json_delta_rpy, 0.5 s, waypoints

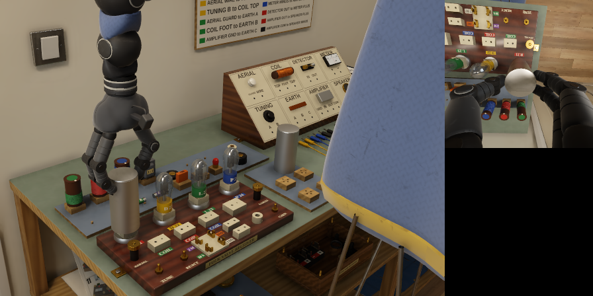R 591 208 170, 0 3 -100, 0 100 3, 48, tips 0 -35 176, 15 37 178, -15 35 178. Base. Camera -166 665 670, 65 -62 -44, -68 -73 4

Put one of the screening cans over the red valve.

{"arm": {"position": {"x": 0.2, "y": -0.2, "z": -10.8}, "grip": 0.22, "thumb": {"thumb_x": 0.0, "thumb_y": 37.1, "thumb_z": -14.1}, "index": {"index_x": 0.0, "index_y": -32.9, "index_z": -11.0}, "middle": {"middle_x": 0.0, "middle_y": -30.8, "middle_z": -9.9}}}
